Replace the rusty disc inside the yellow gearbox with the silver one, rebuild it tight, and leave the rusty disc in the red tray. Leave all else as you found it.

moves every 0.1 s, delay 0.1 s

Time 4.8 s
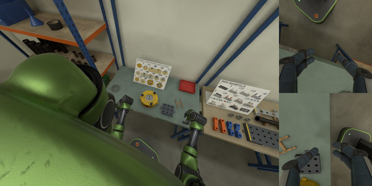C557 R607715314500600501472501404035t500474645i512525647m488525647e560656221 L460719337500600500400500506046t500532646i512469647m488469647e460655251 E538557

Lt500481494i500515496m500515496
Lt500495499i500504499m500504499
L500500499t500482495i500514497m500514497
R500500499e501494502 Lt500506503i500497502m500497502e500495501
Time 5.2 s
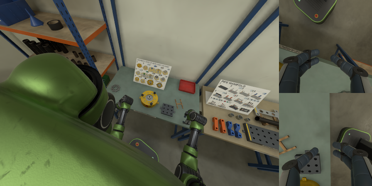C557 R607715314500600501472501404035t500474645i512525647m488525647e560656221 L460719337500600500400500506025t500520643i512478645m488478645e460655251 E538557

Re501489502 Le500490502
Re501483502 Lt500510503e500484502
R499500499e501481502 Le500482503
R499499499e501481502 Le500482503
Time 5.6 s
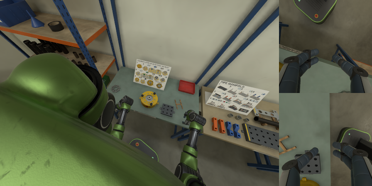C557 R607719314500600500472500404035t500474645i512525647m488525647e560656222 L460723337500600500400500506034t500526645i512475647m488475647e460655252 E538557

Re501485502 L500499499
hold
R500499499500500500500
hold
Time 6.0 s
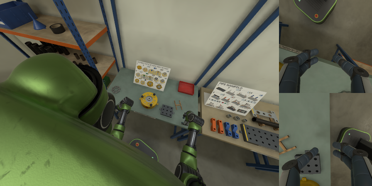C557 R607723314500600500472500404035t500474645i512525647m488525647e560656222 L460727337500600500400500506034t500526646i512475647m488475647e460655253 E538557

hold
R499499499 B501501503
B506503512
L499500500 B512507526
B518512541
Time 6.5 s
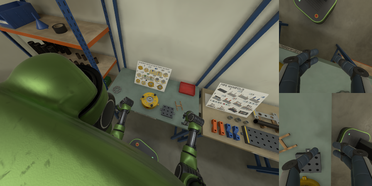C557 R607723315500600501472501404035t500474645i512525647m488525647e560656224 L460726338500600500400500506034t500526646i512475647m488475647e460655255 E538557

B523516553
B528519563
B531521570
B532522573
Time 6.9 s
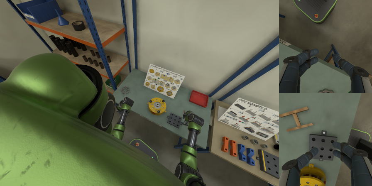C557 R607723314500600500472500404035t500474645i512525647m488525647e560656222 L460727337500600500400500506034t500526646i512475647m488475647e460655253 E538557

B532522573
B530521570
B527519563
B523516554
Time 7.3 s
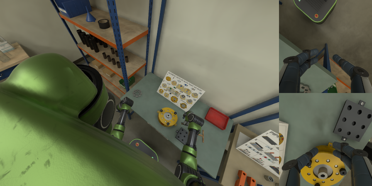C558 R607723313500600500472500404035t500474645i512525647m488525647e560656221 L460727336500600500400500506034t500526646i512475647m488475647e460655251 E538557

B519512542
B513508528
B506504513
hold
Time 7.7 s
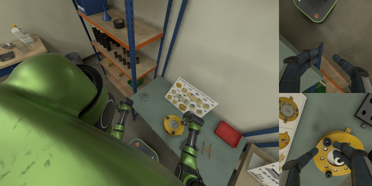C558 R607723313500600500472500404035t500474645i512525647m488525647e560656220 L460727335500600499400500506034t500527646i512475647m488475647e460655250 E538557

hold
hold
hold
hold
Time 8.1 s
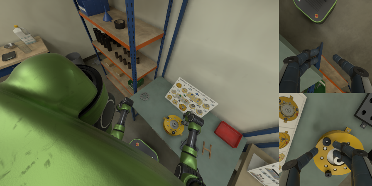C557 R607723314500600500472500404035t500474645i512525647m488525647e560656223 L460727337500600500400500506034t500527646i512475647m488475647e460655253 E538557

hold
hold
hold
hold
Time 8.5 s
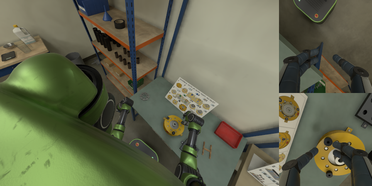C557 R607723314500600500472500404035t500474645i512525647m488525647e560656221 L460727336500600500400500506034t500527646i512475647m488475647e460655252 E538557

E495500
E475502
L500500500 E443504
E409506
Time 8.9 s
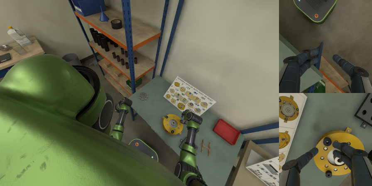C558 R599723323500600500480500402035t500474645i512525647m488525647e561656227 L451727333500600500400500497034t500527646i512475647m488475647e459655249 E533558

E383507
R500499499 E371508
E376508
E397507
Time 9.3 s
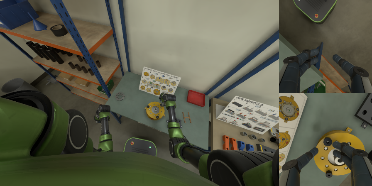C559 R550722357500600500524500403035t500474645i512525647m488525647e557655254 L412726302500600500411500454034t500527646i512475647m488475647e455654229 E507559

E431504
hold
hold
hold
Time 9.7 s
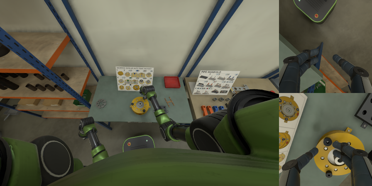C560 R511722366500600500552500415035t500474645i512525647m488525647e548655270 L395726272500600500429500430034t500527646i512475647m488475647e458654216 E490560

hold
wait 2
R505502497500501500500
R509506495
R509514495
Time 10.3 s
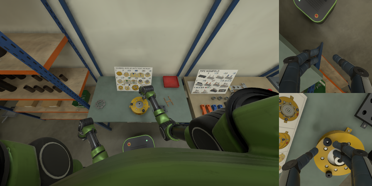C560 R511723366500600500552500415035t500474645i512525647m488525647e548655269 L395726272500600500429500429034t500527646i512475647m488475647e458654216 E489560

R506520496
R503523498
R502521499
R501514500
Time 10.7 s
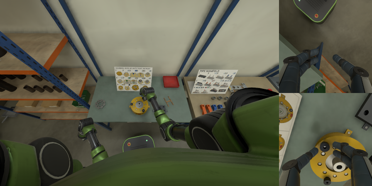C560 R513729365500600500552500415035t500474645i512525647m488525647e548655270 L395726272500600500429500429034t500527646i512475647m488475647e458654216 E489560

hold
hold
Rt500504500i500496500m500496500
Rt500505500i500495500m500495500
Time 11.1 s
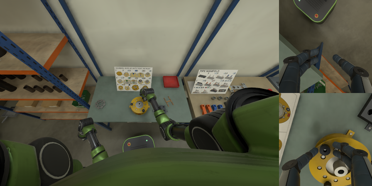C560 R513731365500600500552500415034t500474645i512525647m488525647e548655270 L395726272500600500429500429034t500527646i512475647m488475647e458654216 E489560

Ri500495500m500495500
Rt500502500i500495500m500495500
Rt500499500i500495500m500495500
Rt500499500i500495500m500495500
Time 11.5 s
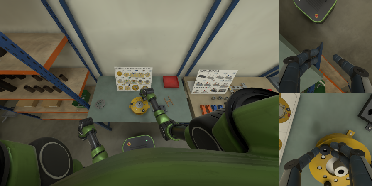C560 R513731365500600500552500415026t500477646i512520647m488520647e548655270 L395726272500600500429500429034t500527646i512475647m488475647e458654216 E489560

Ri500495500m500495500
Ri500495500m500495500
Ri500495500m500499500
Rt500501500i500499500m500499500
Rt500515495i500490496m500489496
Rt500527488i500481491m500479491
Rm500479490
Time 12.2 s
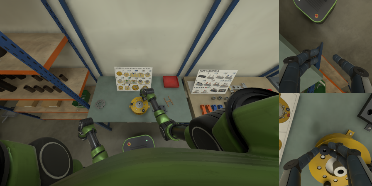C560 R513731365500600500552500415021t500477645i512514647m488515647e548655270 L395726272500600500429500429034t500527646i512475647m488475647e458654216 E489560

Rt500525489i500481491m500479490
Rt500524490
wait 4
R500498499
hold
hold
R500498499500483500500
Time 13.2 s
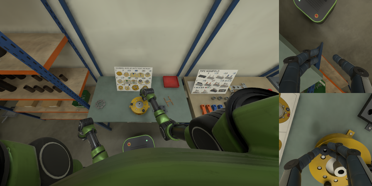C560 R513731365500600500552500414018t500479644i512513646m488514646e548655270 L395726272500600500429500429034t500527646i512475647m488475647e458654216 E489560

R501498499500465500500
R501498499500448500500
R501498499501436500500t500527488i500478490m500477490
R501498499501427501500t500530485i500476488m500475488
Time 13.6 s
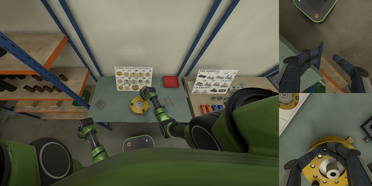C560 R513731365502600499585498447017t500479644i512513646m488513646e548654275 L395726272500600500429500429034t500527646i512475647m488475647e458654216 E489560

R501498500500422502500t500533482i500473486m500473486
R500498500500420502500
R500498500499419501500
R500497499499419501500
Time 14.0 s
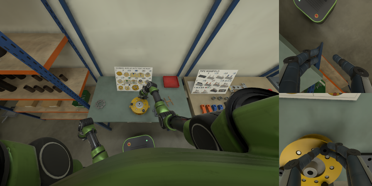C560 R513731366501600501595498531017t500479644i512513646m488513646e546649289 L395726272500600500429500429034t500527646i512475647m488475647e458654216 E489560

R500497499498419500500
R500497499498419500500
R500497499498419500500
R500497498498419500500
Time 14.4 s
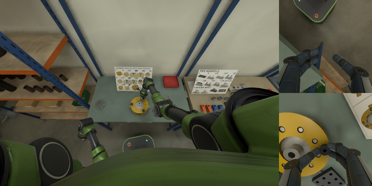C560 R513731366500600502535498594017t500479644i512513646m488513646e540641304 L395726272500600500429500429034t500527646i512475647m488475647e458654216 E489560

R501497498499419499500
R501497498499419499500
R501498498499419498500
R501498498499420498500
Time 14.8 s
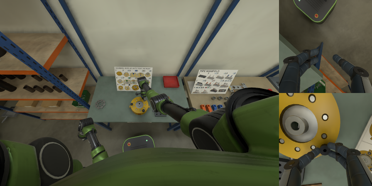C560 R513731365499600501449498586017t500479644i512513646m488513646e533637307 L395726271500600500429500429034t500527646i512475647m488475647e458654216 E489560

R501498498500420498500
R501498498500420499500
R501498498500419499500
R502498498500419498500
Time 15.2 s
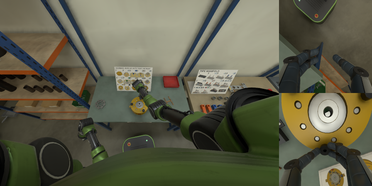C560 R512731366498600501403498525017t500479644i512513646m488513646e531642299 L395726272500600500429500429034t500527646i512475647m488475647e458654216 E489560

R502498498501419498500
R502498498501420498500
R502498498501420499500
R502498498501421499500
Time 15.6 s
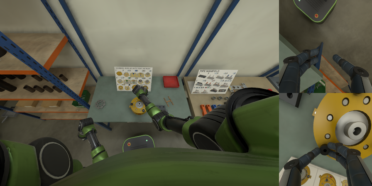C560 R512731365499600499428499431017t500480644i512513646m488513646e539652280 L395726272500600500429500429034t500527646i512475647m488475647e458654216 E489560

R502498498502427500500
R502498499502432500500t500531485m500474487
R502498499502446501500t500516494i500487494m500487494
R502498499502463501500t500499500i500500501m500500501
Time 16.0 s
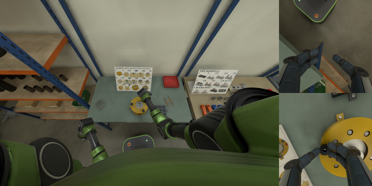C560 R512731365501600499497499400017t500479644i512513646m488513646e546655271 L395726272500600500429500429034t500527646i512475647m488475647e458654216 E489560

R501498500502479501500t500499500i500502500m500501500
Rt500498500i500503500m500502500
Rt500497500i500503499m500502499
R501500499t500493500i500510499m500509499
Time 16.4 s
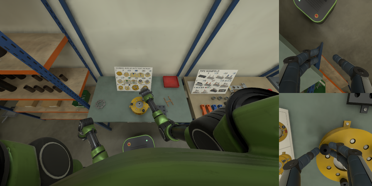C560 R513731366500600501515501401024t500476644i512517647m488517647e547655270 L395726272500600500429500429034t500527646i512475647m488475647e458654216 E489560

Rt500494501m500510499
Rt500498501i500507500
Rt500502500m500503500
Rt500502500
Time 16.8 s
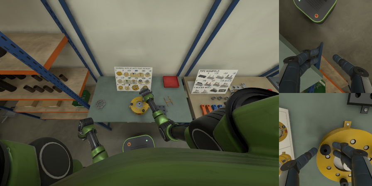C560 R513731365500600501515501401037t500471645i512525646m488526646e547655269 L395726272500600500429500429034t500527646i512475647m488475647e458654216 E489560

R500500498
hold
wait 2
R500499499499517500500
R500498498499535500500
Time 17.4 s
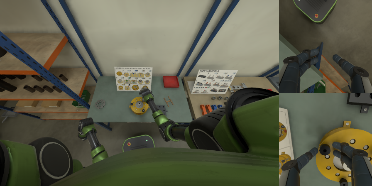C560 R513731365500600500515500401035t500473645i512525646m488526646e547655270 L395726272500600500429500429034t500527646i512475647m488475647e458654216 E489560

R500497499500552500500
R500497500501564500500
R499497501501572499500
R500497502501578499500
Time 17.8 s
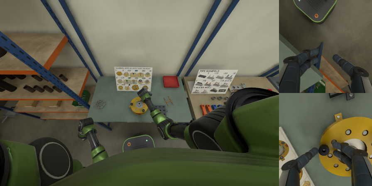C560 R513731365499600499459499409035t500473645i512525646m488526646e542654275 L395726272500600500429500429034t500527646i512475647m488475647e458654216 E489560

R500497502501580499500
R501497501500581499500
R501498500499580499500
R501498500499580499500
